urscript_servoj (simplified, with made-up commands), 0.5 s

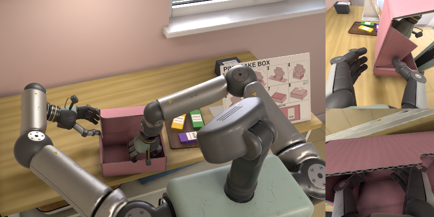R joints 110 -4 -112 93 -65 2 105, 528 98 884, 29 5 -96, 12 99 8, 53, tips 0 -36 144, 23 33 146, 0 34 146, -23 34 146. L joints 102 41 -116 52 -69 80 103, 620 254 1001, -13 -87 -47, -99 14 0, 58, tips 0 38 144, 23 -38 146, 0 -38 147, -23 -38 147. Torso joints 659. Base. Camera -329 332 1920, 70 -25 -67, -31 -95 3
right: servoj([1.9241, -0.0749, -1.9588, 1.6165, -1.1281, 0.0347, 1.8327])
right: rq_move(148)
right: set_thumb([0.000, -0.036, 0.144])
right: set_index([0.023, 0.033, 0.146])
right: set_middle([0.000, 0.034, 0.146])
right: set_ring([-0.023, 0.034, 0.146])
left: servoj([1.7798, 0.7187, -2.0309, 0.9152, -1.1998, 1.3950, 1.7957])
left: rq_move(137)
left: set_thumb([0.000, 0.038, 0.144])
left: set_index([0.023, -0.038, 0.146])
left: set_middle([0.000, -0.038, 0.147])
left: set_ring([-0.023, -0.038, 0.147])
set_torso([0.659])
set_base([0.000, 0.000, 0.0000])

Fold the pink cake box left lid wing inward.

right: servoj([1.9084, -0.0832, -1.9751, 1.6171, -1.1209, 0.0155, 1.8370])
right: set_thumb([0.000, -0.036, 0.145])
right: set_index([0.023, 0.043, 0.149])
right: set_ring([-0.023, 0.034, 0.147])
left: servoj([1.7471, 0.7097, -1.9207, 0.9287, -1.2357, 1.3221, 1.8225])
left: rq_move(128)
left: set_thumb([0.000, 0.042, 0.145])
set_torso([0.658])
set_base([0.000, 0.000, 0.0003])
